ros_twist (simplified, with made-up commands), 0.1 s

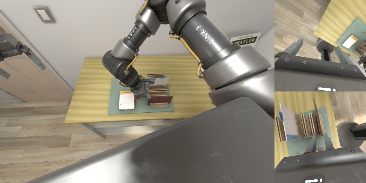R 382 -185 942, -14 -48 -87, -96 29 0, 26. L 525 277 1161, 0 0 -100, 0 -100 0, 110. Base. Head -20 57. Camera 116 -24 1455, 51 -19 -84, -34 -94 0

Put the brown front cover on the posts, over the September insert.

right_twist: {linear: {x: -0.004, y: -0.009, z: -0.020}, angular: {x: 0.00, y: 0.00, z: 0.00}}
right_gripper: {position: 0.026}
left_twist: {linear: {x: 0.000, y: 0.000, z: 0.000}, angular: {x: 0.00, y: 0.00, z: 0.00}}
left_gripper: {position: 0.110}
cmd_vel: {linear: {x: 0.000, y: 0.000}, angular: {z: 0.00}}
head: {pan: 0.00, tilt: 0.00}
